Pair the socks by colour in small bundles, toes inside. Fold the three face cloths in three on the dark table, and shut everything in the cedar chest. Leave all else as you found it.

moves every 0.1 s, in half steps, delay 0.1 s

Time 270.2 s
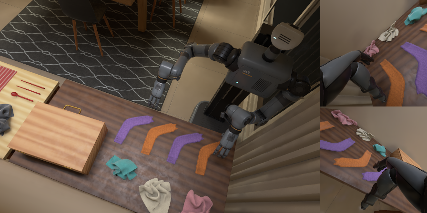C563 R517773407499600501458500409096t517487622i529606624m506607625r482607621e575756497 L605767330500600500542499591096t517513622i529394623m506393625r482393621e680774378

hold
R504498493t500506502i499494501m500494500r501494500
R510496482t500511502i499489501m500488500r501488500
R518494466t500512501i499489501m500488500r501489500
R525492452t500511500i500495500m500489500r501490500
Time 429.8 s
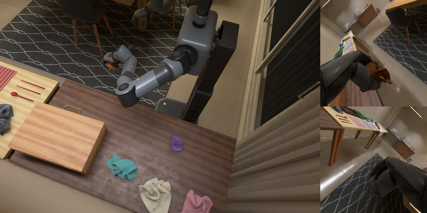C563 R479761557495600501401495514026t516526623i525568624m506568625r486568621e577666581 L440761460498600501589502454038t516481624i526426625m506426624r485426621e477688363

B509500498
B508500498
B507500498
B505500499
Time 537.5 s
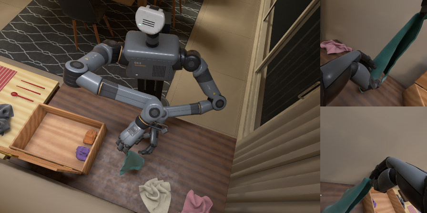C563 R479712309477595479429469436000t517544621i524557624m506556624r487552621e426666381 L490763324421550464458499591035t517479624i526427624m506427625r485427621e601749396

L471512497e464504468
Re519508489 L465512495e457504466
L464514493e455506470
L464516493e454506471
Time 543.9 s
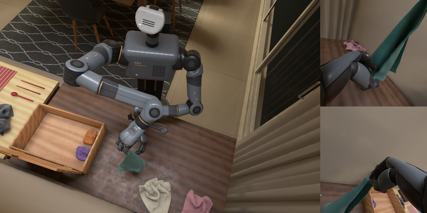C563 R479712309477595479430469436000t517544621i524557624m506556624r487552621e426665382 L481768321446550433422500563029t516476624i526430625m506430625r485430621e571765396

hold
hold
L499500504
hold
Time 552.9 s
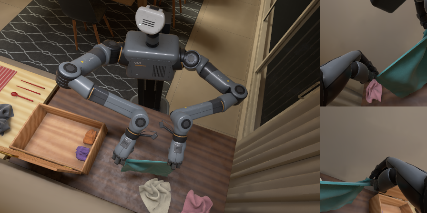C563 R474730300485596477447472420000t517544621i524557624m506556624r487552621e416672383 L529731297497597476512524596000t514455623i524451625m506450624r487452621e611705386

hold
hold
hold
hold
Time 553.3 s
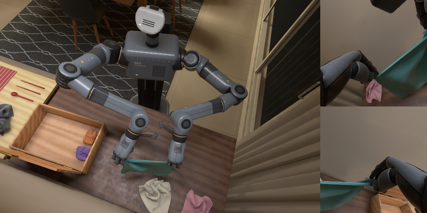C563 R474730300485596477447472420000t517544621i524557624m506556624r487552621e416672383 L529731297497597476512524596000t514455623i524451625m506450624r487452621e611705386

hold
hold
hold
hold
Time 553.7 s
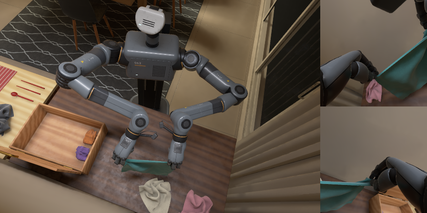C563 R474730300485596477447472420000t517544621i524557624m506556624r487552621e416672383 L529731297497597476512524596000t514455623i524451625m506450624r487452621e611705386

hold
hold
hold
hold
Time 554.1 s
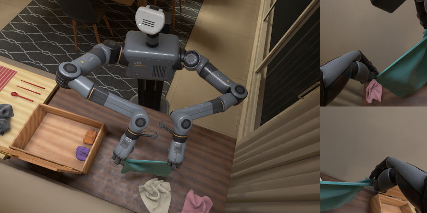C563 R474730300485596477447472420000t517544621i524557624m506556624r487552621e416672383 L529731297497597476512524596000t514455623i524451625m506450624r487452621e611705386

hold
hold
hold
hold
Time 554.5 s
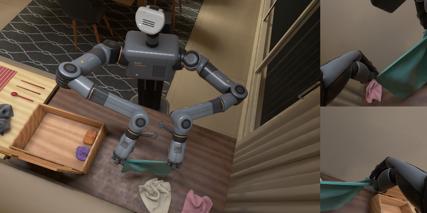C563 R474730300485596477447472420000t517544621i524557624m506556624r487552621e416672383 L529731297497597476512524596000t514455623i524451625m506450624r487452621e611705386

hold
hold
hold
hold
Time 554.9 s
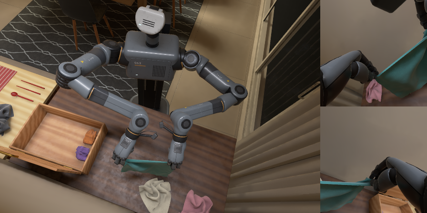C563 R474730300485596477447472420000t517544621i524557624m506556624r487552621e416672383 L529731297497597476512524596000t514455623i524451625m506450624r487452621e611705386

hold
hold
hold
hold
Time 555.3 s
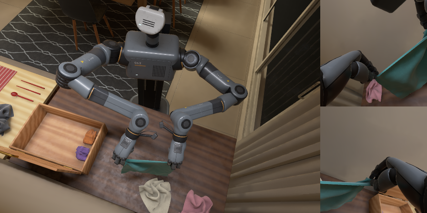C563 R474730300485596477447472420000t517544621i524557624m506556624r487552621e416672383 L529731297497597476512524596000t514455623i524451625m506450624r487452621e611705386

R501510506 L503508507
R500520507 L502518511497502501500
R501532513 L501530513
R500540517 L502540516497504501500
R501548520 L501548520497504501500e493528496
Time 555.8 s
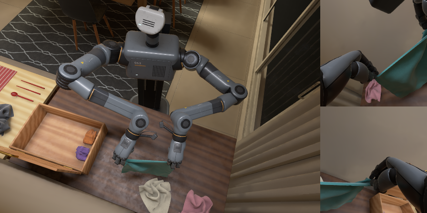C563 R474735302485596477447472420000t517544621i524557624m506556624r487552621e416674382 L529735298497597475513525596000t514455623i524451625m506450624r487452621e613708387

R502552523 L503552524497502501500e493528496
R502552526 L501550527497502501500e493530496
R500550529500498500500 L501548527e492532494
R501546530 L501546530e492530494
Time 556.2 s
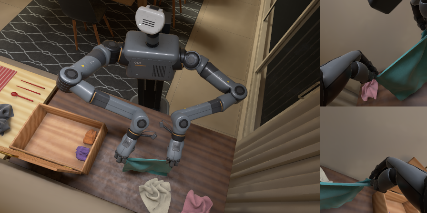C563 R475746306485596477448472419000t517544621i524557624m506556624r487552621e415678380 L529746303496596473515528595000t514455623i524451625m506450624r487452621e615712391

R502548533 L504546534502500501500e490526493
R501546537501498498500 L504546537503500499500
R502544540503498499500 L506544538
R502544540503498499500 L505544539503500499500
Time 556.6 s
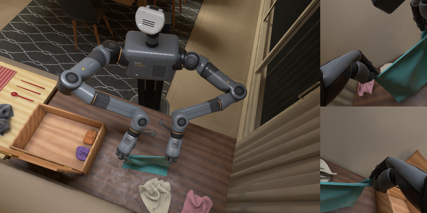C563 R475755313486596477449473419000t517544621i524557624m506556624r487552621e414683380 L529756310496596474515527595000t514455623i524451625m506450624r487452621e617715394

R502544540504498498500e508526488 L504544541
R502542540504496498500e506520492 L505544539503500499500
R504542541 L505542539504500498500
R502542540503498499500 L505542539506500499500
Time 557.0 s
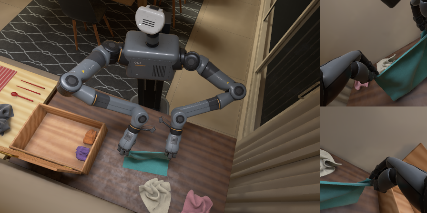C563 R475764321488597479450476417000t517544621i524557624m506556624r487552621e414686379 L530765318496597476515525596000t514455623i524451625m506450624r487452621e619719398

R502542540504498498500 L504542541
R502542540504498498500 L504542541503500499500
R503542543504498498500 L504542541504500498500
R501542542504498498500e507524493 L505542542506500499500e490516493
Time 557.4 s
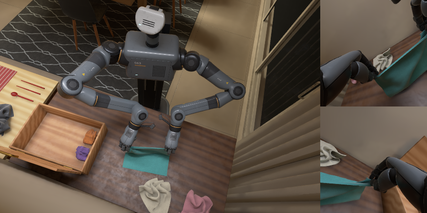C563 R476772328489598481451478416000t517544621i524557624m506556624r487552621e413690379 L530772325496597478515523596000t514455623i524451625m506450624r487452621e620722401

R501540542504498498500e507520493 L505542542506500499500e492516494
R503540543506498499500 L505540542506500499500e492516494
R503538543506498499500 L504540544506500499500
R501538544506496499500 L504538544507500497500
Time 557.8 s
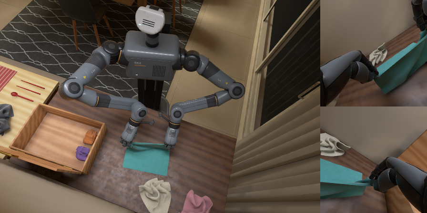C563 R476780336491598484452481414000t517544621i524557624m506556624r487552621e413694378 L530781333496598482515519597000t514455623i524451625m506450624r487452621e621724404

R502538547507496497500 L503538546507500497500
R502536547508496496500 L503536546508500498500
R502536547508496496500 L505536547508500498500
R502534547508498496500e500514500 L505534547509500497500
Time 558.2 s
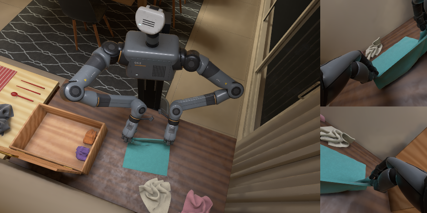C563 R477789347495599489454488412000t517544621i524557624m506556624r487552621e412701378 L531789344498599488515513598000t514455623i524451625m506450624r487452621e622728408

R502530547509498497500 L505532549511500498500
R503524546511498495500 L505526547513502499500
R501522542511500495500 L504522541511502498500
R500516532509500497500 L503516531509500497500
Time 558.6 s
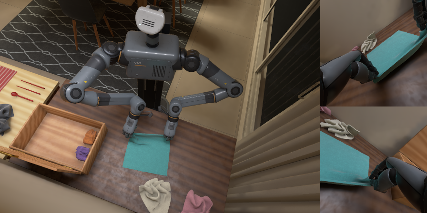C563 R477794356499600496455496411000t517544621i524557624m506556624r487552621e411704379 L532795353498600496516504599000t514455623i524451625m506450624r487452621e622729410

R500510522507500497500 L503512524507500497500
R501506513
hold
hold
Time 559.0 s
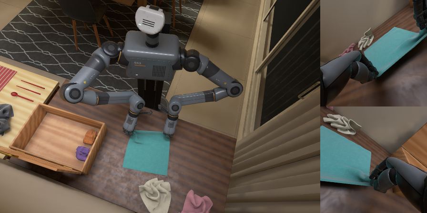C563 R477796360501600499454500411000t517544621i524557624m506556624r487552621e410705379 L532796357500600500516500599000t514455623i524451625m506450624r487452621e622729411

hold
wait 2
R498504503
L504504505
hold
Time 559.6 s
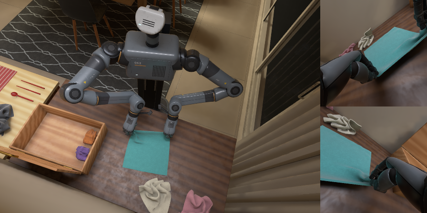C563 R477796360500600500454500411000t517544621i524557624m506556624r487552621e410705379 L532796357500600500516500599000t514455623i524451625m506450624r487452621e622729411

hold
hold
R500502500503500499500 L501502498503500499500
R499502494507500497500 L500498490507500497500e485492461
R496500488509500497500 L499494480511500498500
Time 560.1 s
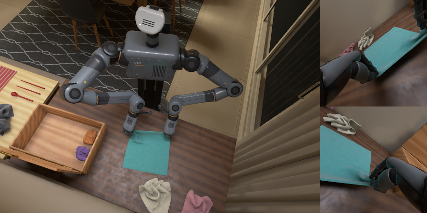C563 R477796359501600501454501411000t517544621i524557624m506556624r487552621e409704380 L532796356500600501516499599000t514455623i524451625m506450624r487452621e622728409

R495500482512500496500 L497492472514500497500
R495500479514500493500 L498494467515500496500
R496500478516500491500e493476507 L497496464517502497500
R495500475516500491500 L497498462517502497500
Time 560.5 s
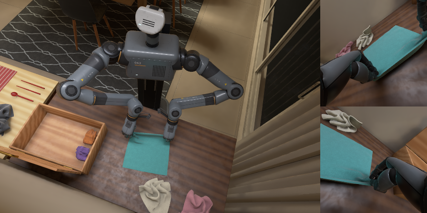C563 R477796356504599509455510412000t517544621i524557624m506556624r487552621e406701382 L531794350502599510515490598000t514455623i524451625m506450624r487452621e620726404

R495502472516500491500 L495502461517500497500
R495504472516500491500 L495502461517500497500
R495504472516498491500 L495502461518500495500
R493506474516498491500 L497504462517500497500
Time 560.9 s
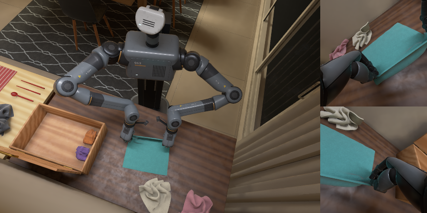C563 R476796349512597522456525414000t517544621i524557624m506556624r487552621e404697384 L530794341504597525515474595000t514456623i524451625m506450624r487452621e614725394

R493510474514500493500 L497510462517500497500
R495512475513500495500 L497516462517500497500
R495516475513500495500 L496520463514500497500e447506450
R494518477513500495500 L496522466511500498500e446508454
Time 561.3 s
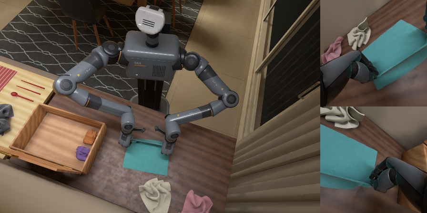C563 R475798343517593533458537417000t517544621i524557624m506556624r487552621e404697384 L529796332506592538515462591000t514456623i524451625m506450624r487452621e608725387

R496520478512500493500 L498524467511500498500
R496520481511500495500 L499526470511500498500
R495522482508500496500 L499528473508500498500
R497522483507500497500 L500528478507500497500
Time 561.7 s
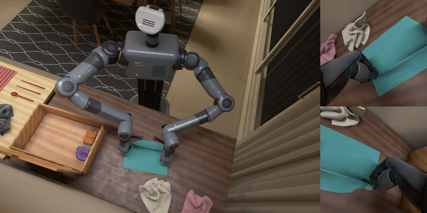C563 R474801337521589541460547421000t517544621i524557624m506556624r487552621e406699382 L528801325507588546514453587000t514456623i524451625m506450624r487452621e601727382

R496520488504500498500 L500526483506500499500
R497514493503500499500 L501520488503500499500
R498510499 L502514494
R497506501 L501506498
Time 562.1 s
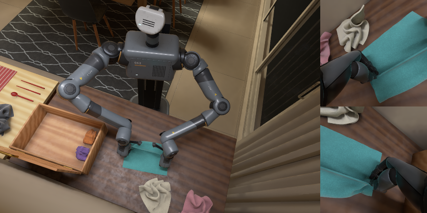C563 R474805334523587545461550423000t517544621i524557624m506556624r487552621e407701381 L528806321507586550514450585000t514455623i524451625m506450624r487452621e597729379

R498504503
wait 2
Rt503520491i499484494m500493497r500501500 Lt506473486i499516492m500507496r500499500
R497500505t502508497i499492497m500498499r500504500 L503498502t504488494i500504498m500500498r499494500
R497498505t500494501i500501499m500504500r499508500 Lt503506500i501493500m500492501r499486501
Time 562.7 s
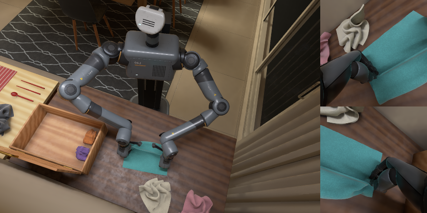C563 R474805334523587544461550423000t517543621i524557624m506556624r487552621e407701381 L527806320507587549514450586000t514456623i524450625m506450624r487452621e597729379

R497498505t500491502i500502500m500504500 L502496504t503505501i500497500m500498501r500495500
R498498506t500487503i500505500m500506501r499507500 Lt501510501i501490501m500494501r499494500
R498498506t500490502m500504501 L502496504t501506501i500496500m500498500r500499499
R499498504t500493501i500505501m500505501r500505500 Lt500509500i501492499m500492500r499493500
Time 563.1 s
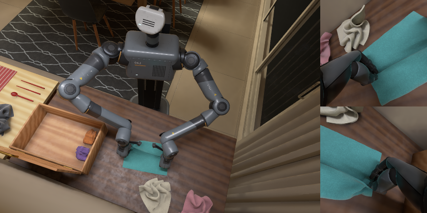C563 R473805334523587544461550423009t517535623i525560624m506560624r486560621e407701381 L528805320507587549514450586000t517461623i524444625m506445625r487443621e598729379

R499498504t500498500i500502500m500502500r500502500 L501496503t500503500i500499499m500498500r500498500
R498498506t500497500i500504500m500504500r500504500 Lt500507500i501494500m500494500r499494500
R498498506t500499500i500502500m500501500r500502500e522504486 L499496504t500503500i500497500m500497500r500498500
R498494503497498501500t500494500i501507500m500506500r499507500 L501494503497500501500t500508500i501492500m500492500r499492500
